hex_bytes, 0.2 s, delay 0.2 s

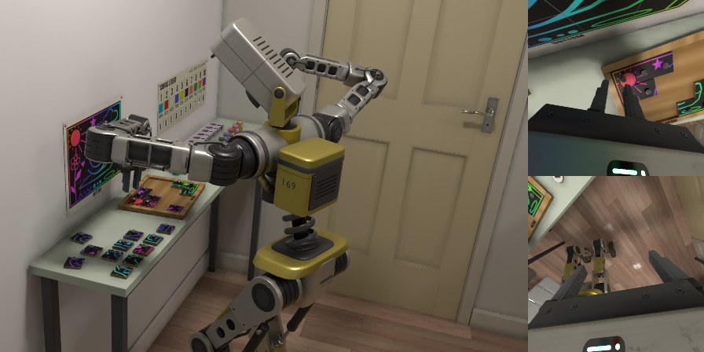R 119 648 1997, 0 100 0, 65 0 76, 110. L -342 828 1770, -10 99 10, 68 0 74, 26. Base. Camera 904, 3 39 92, 100 -9 0

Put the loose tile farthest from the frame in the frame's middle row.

8008008008008008000006F857A7E08227B9674C2A800800800
